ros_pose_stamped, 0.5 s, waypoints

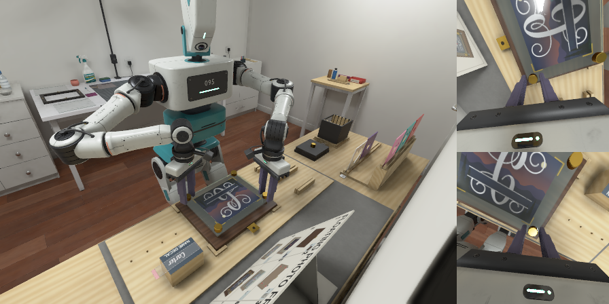R 347 -262 66, 0 0 -100, 33 -94 0, 35. L 523 -44 68, 0 1 -100, -98 20 1, 35. Base. Camera 864 -563 626, -61 58 -53, 68 74 3
right_pose: {position: {x: 0.3475, y: -0.2616, z: 0.0659}, orientation: {x: 0.986, y: 0.166, z: -0.001, w: 0.000}}
right_gripper: {position: 0.0345}
left_pose: {position: {x: 0.5226, y: -0.0438, z: 0.0684}, orientation: {x: -0.632, y: 0.775, z: 0.006, w: 0.002}}
left_gripper: {position: 0.0345}
base: {forward: 0.0000, left: 0.0000, turn_left: 0.000}

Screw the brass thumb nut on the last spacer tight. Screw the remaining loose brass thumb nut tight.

right_pose: {position: {x: 0.3472, y: -0.2610, z: 0.0660}, orientation: {x: 0.732, y: 0.681, z: 0.000, w: -0.001}}
left_pose: {position: {x: 0.5224, y: -0.0431, z: 0.0692}, orientation: {x: -0.954, y: 0.300, z: -0.001, w: 0.001}}
base: {forward: -0.0001, left: 0.0000, turn_left: 0.000}
